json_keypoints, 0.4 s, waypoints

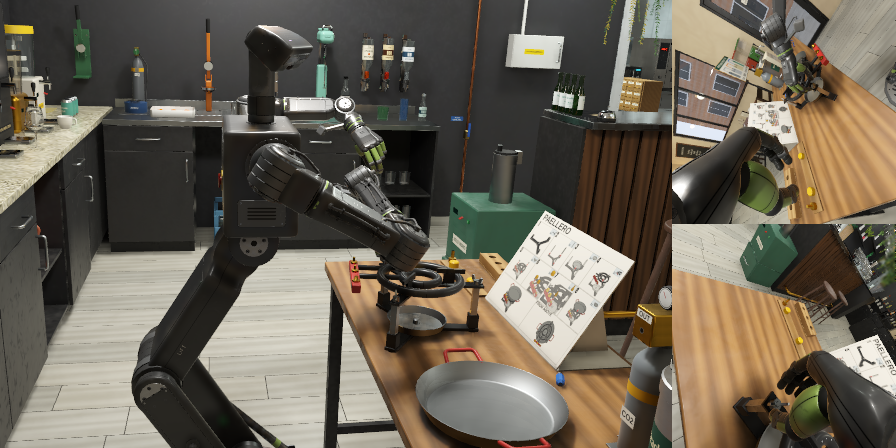R 361 90 163, 6 -17 -98, 80 60 -6, 27, tips 15 25 124, 21 68 125, 4 68 125, -13 69 122, -28 71 109. L 404 429 311, 42 -3 -90, -14 98 -10, 26, tips 16 -26 125, 24 -67 125, 6 -67 125, -10 -40 66, -21 -39 60. Base. Camera -81 -1562 734, 18 94 -28, 98 -17 5
{"right": {"points": [354.2, 110.2, 281.2, 342.1, 76.0, 164.4, 380.0, 104.2, 161.7], "thumb": [14.6, 25.5, 124.3], "index": [20.5, 67.6, 125.4], "middle": [4.2, 68.1, 125.2], "ring": [-12.6, 69.0, 121.9], "little": [-27.7, 70.9, 108.8]}, "left": {"points": [352.8, 433.3, 419.6, 400.5, 452.3, 308.6, 407.0, 406.6, 313.3], "thumb": [15.5, -26.0, 124.6], "index": [23.7, -67.3, 125.4], "middle": [6.3, -67.5, 125.0], "ring": [-9.9, -39.9, 65.8], "little": [-21.1, -38.7, 59.9]}, "base": [0.0, 0.0, 0.000]}

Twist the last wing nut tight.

{"right": {"points": [361.0, 100.3, 301.7, 348.8, 65.9, 184.9, 386.8, 94.3, 182.3], "thumb": [14.9, 25.7, 124.3], "index": [21.0, 67.1, 125.1], "middle": [4.2, 68.0, 125.2], "ring": [-12.7, 68.8, 121.8], "little": [-27.6, 71.0, 108.8]}, "left": {"points": [352.9, 433.0, 419.6, 400.6, 451.8, 308.7, 407.0, 406.3, 313.3], "thumb": [15.2, -25.5, 124.2], "index": [23.7, -67.7, 125.5], "middle": [6.3, -68.0, 125.7], "ring": [-10.0, -40.7, 65.1], "little": [-20.8, -38.6, 60.0]}, "base": [-0.1, -0.2, 0.000]}
